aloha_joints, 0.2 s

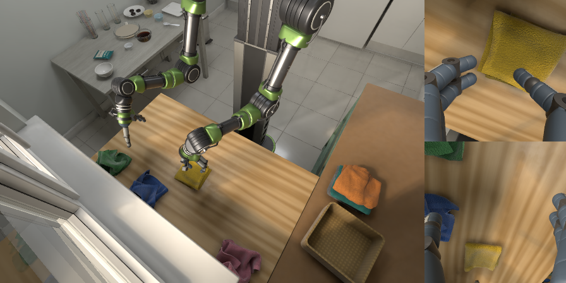R joints 12 11 106 20 -82 152, 570 -285 987, 0 0 -100, -94 -34 0, 126, tips 0 -76 146, 12 74 147, -12 74 147. L joints -18 12 94 24 -84 127, 541 49 918, 2 15 -99, 31 -94 -13, 44, tips 0 31 146, 12 -30 147, -12 -30 147. Torso joints 708. Base. Camera 820 407 1833, -40 -35 -85, -57 82 -7
[-0.309, 0.208, 1.644, 0.419, -1.465, 2.209, 0.35, 0.000, 0.031, 0.146, 0.012, -0.030, 0.147, -0.012, -0.030, 0.147, 0.204, 0.188, 1.858, 0.346, -1.431, 2.646, 1.00, 0.000, -0.076, 0.146, 0.012, 0.074, 0.147, -0.012, 0.074, 0.147, 0.708, 0.000, 0.000, 0.000]

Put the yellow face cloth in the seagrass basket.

[-0.378, 0.266, 1.534, 0.412, -1.442, 2.196, 0.35, 0.000, 0.030, 0.145, 0.012, -0.030, 0.147, -0.012, -0.030, 0.147, 0.220, 0.192, 1.854, 0.350, -1.435, 2.647, 1.00, 0.000, -0.075, 0.146, 0.012, 0.074, 0.147, -0.012, 0.074, 0.147, 0.708, 0.000, 0.000, 0.000]
